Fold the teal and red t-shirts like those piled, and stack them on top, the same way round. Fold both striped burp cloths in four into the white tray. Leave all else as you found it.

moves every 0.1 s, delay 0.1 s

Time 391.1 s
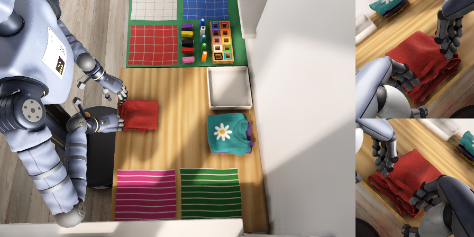C568 R434788362493598520595500532034t515522624i521572625m504572625r487572622l472574609e423726265 L435789390495598480403500526036t515478624i521428625m504428625r488428622l472426609e363745469

R535497501499501503500t500506499i500497499 L533496501501501503500t500495499i500502500
R535498502499501504500t500499500i500499500e522490503 L533497501501501504500t501488497i500506498m500504499
R533498501499501503500t500504500i500497500m500499500e522490504 L531497501501501503500t500499500i500501500m499500500
R531498501499500503500t500497501i500501501 L529497501501500503500t500505502i500498501m500500501
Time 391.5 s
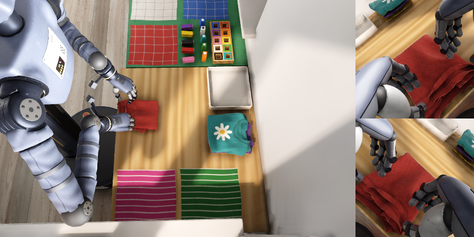C568 R447787363489598518595504531027t515527623i521568625m504570625r487570622l472572609e431723266 L447788390490598481404496527024t515471623i521433625m504431625r488430622l472428609e375750466

R529499501499500504500 L528498501501500504500m500499501e533507495
R529499501499500504500 L529499501501500504500t500504501i500498500
R528500501498500504500 L528500501501500504500
R526501501498500504500 L526501500501500504500
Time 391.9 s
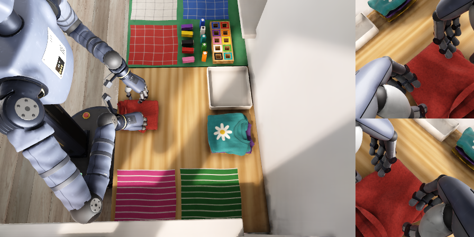C568 R460787363484597517595510531029t515525624i521569626m504569625r487570622l472572609e439720268 L460787391485597483404490527030t515475625i521431626m504430626r488430622l472428609e389753464

R525502501499500504500 L525502500501500505500
R524504501499500505500 L525502500502500505500
R524505500498500506500e517492509 L524503500502500505500
R524505500498500506500e518492510 L524505500501500506500
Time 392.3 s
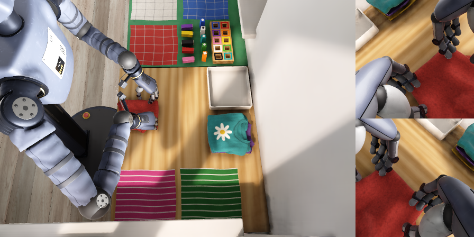C568 R471788364477596515594517531029t515524624i521569626m504569625r487570622l472572609e445717271 L470788391478596485405482527031t515476625i521431625m504430626r488430622l472428609e401754460

R523506501498500506500e516494510 L523506501502500506500
R519507501498500505500e513497511 L520506501502500505500
R512503501499500503500 L512503500501500503500
R503501500 L504501500
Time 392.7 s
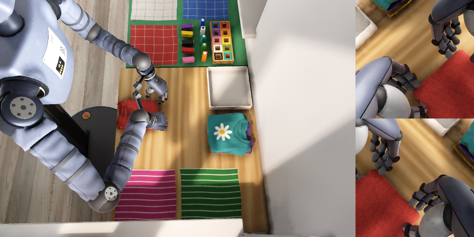C568 R480790364469594512592527530029t515524624i521569626m504569625r487570622l472572609e452715276 L480790392469594487407473527031t515476625i521431625m504430626r488430622l472428609e412754456

hold
hold
hold
hold
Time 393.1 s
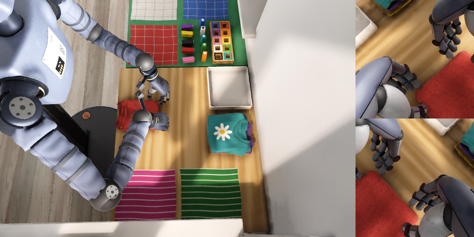C568 R481790364468594511591528530029t515524624i521569626m504569625r487570622l472572609e452714276 L481790392468594487408473527031t515476625i521431625m504430626r488430622l472428609e413753455

R501503498 L502504497
R502506497 L503507495500501500500
R502508497 L503508495
R501508499 L502508497500501500500
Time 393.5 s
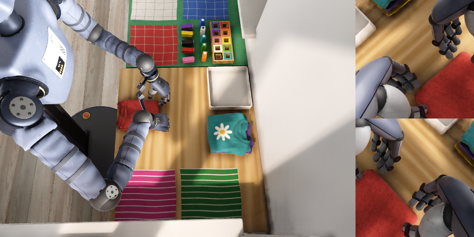C568 R481792363468594511591528530029t515524624i521569626m504569625r487570622l472572609e452715276 L482792390468594487408473527031t515476625i521431625m504430626r488430622l472428609e414754454

R501509499 L501508499
R500509500 L500508500
R499508500 L500508500
R500508500 L500508500
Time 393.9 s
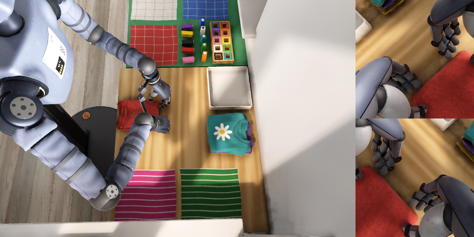C568 R482796363468594511591528530029t515524624i521569626m504569625r487570622l472572609e451716277 L482796390468594488408473528031t515476625i521431625m504430626r488430622l472428609e414754454

hold
L500502500
hold
hold
